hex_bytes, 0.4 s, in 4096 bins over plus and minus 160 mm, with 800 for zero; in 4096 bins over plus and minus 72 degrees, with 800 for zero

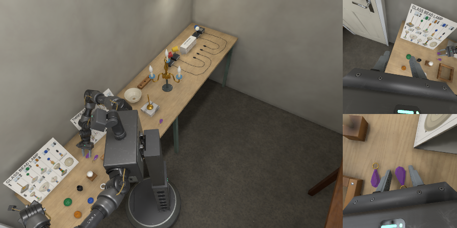R -763 1732 870, -11 84 -53, -98 0 19, 46. L -801 1279 321, -54 79 28, 45 0 89, 55. Base. Camera 1752, -3 80 59, 100 4 0

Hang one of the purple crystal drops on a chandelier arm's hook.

7FF7FD827800800800A00800800800800800800804800800800
